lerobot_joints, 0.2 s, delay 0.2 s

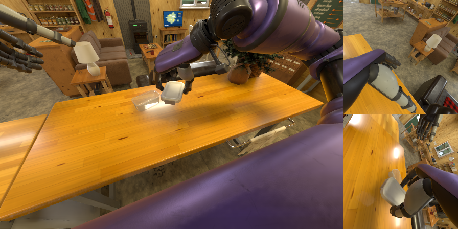R joints 106 54 -74 135 80 -75 20, 614 -203 157, 29 -16 -94, 52 86 1, 64, tips 26 18 218, 27 137 219, 12 79 110, -17 75 98, -39 73 89. L joints 112 46 -74 116 69 -100 148, 818 254 316, 53 -51 -68, -44 -85 30, 168, tips 26 19 216, 37 -182 218, 7 -183 219, -22 -184 213, -49 -181 180. Torso joints 396. Camera 164 -28 472, 65 -25 -72, -35 -94 1
{"right_j1.pos": 105.9, "right_j2.pos": 54.0, "right_j3.pos": -74.0, "right_j4.pos": 135.4, "right_j5.pos": 80.1, "right_j6.pos": -74.7, "right_j7.pos": 20.1, "right_grip.pos": 38, "right_thumb_x.pos": 26.1, "right_thumb_y.pos": 18.4, "right_thumb_z.pos": 217.9, "right_index_x.pos": 26.7, "right_index_y.pos": 137.1, "right_index_z.pos": 219.3, "right_middle_x.pos": 11.8, "right_middle_y.pos": 79.2, "right_middle_z.pos": 109.8, "right_ring_x.pos": -17.4, "right_ring_y.pos": 75.4, "right_ring_z.pos": 97.7, "right_little_x.pos": -38.6, "right_little_y.pos": 73.0, "right_little_z.pos": 89.0, "left_j1.pos": 112.1, "left_j2.pos": 46.1, "left_j3.pos": -73.9, "left_j4.pos": 116.0, "left_j5.pos": 68.6, "left_j6.pos": -99.7, "left_j7.pos": 148.1, "left_grip.pos": 100, "left_thumb_x.pos": 26.4, "left_thumb_y.pos": 18.7, "left_thumb_z.pos": 216.1, "left_index_x.pos": 36.8, "left_index_y.pos": -182.5, "left_index_z.pos": 218.3, "left_middle_x.pos": 7.0, "left_middle_y.pos": -183.0, "left_middle_z.pos": 219.2, "left_ring_x.pos": -21.9, "left_ring_y.pos": -183.9, "left_ring_z.pos": 212.8, "left_little_x.pos": -49.0, "left_little_y.pos": -180.9, "left_little_z.pos": 180.0, "t1.pos": 396.0}

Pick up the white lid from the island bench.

{"right_j1.pos": 111.6, "right_j2.pos": 39.9, "right_j3.pos": -77.7, "right_j4.pos": 129.7, "right_j5.pos": 71.7, "right_j6.pos": -87.2, "right_j7.pos": 41.1, "right_grip.pos": 29, "right_thumb_x.pos": 26.3, "right_thumb_y.pos": 28.8, "right_thumb_z.pos": 217.7, "right_index_x.pos": 27.5, "right_index_y.pos": 126.5, "right_index_z.pos": 218.3, "right_middle_x.pos": 11.8, "right_middle_y.pos": 79.3, "right_middle_z.pos": 109.8, "right_ring_x.pos": -17.6, "right_ring_y.pos": 75.9, "right_ring_z.pos": 97.1, "right_little_x.pos": -37.3, "right_little_y.pos": 72.2, "right_little_z.pos": 89.7, "left_j1.pos": 112.3, "left_j2.pos": 46.1, "left_j3.pos": -73.7, "left_j4.pos": 115.8, "left_j5.pos": 68.8, "left_j6.pos": -99.7, "left_j7.pos": 147.9, "left_grip.pos": 100, "left_thumb_x.pos": 26.4, "left_thumb_y.pos": 18.7, "left_thumb_z.pos": 216.1, "left_index_x.pos": 36.8, "left_index_y.pos": -182.5, "left_index_z.pos": 218.3, "left_middle_x.pos": 7.0, "left_middle_y.pos": -183.0, "left_middle_z.pos": 219.2, "left_ring_x.pos": -21.9, "left_ring_y.pos": -183.9, "left_ring_z.pos": 212.8, "left_little_x.pos": -49.0, "left_little_y.pos": -180.9, "left_little_z.pos": 180.0, "t1.pos": 393.2}
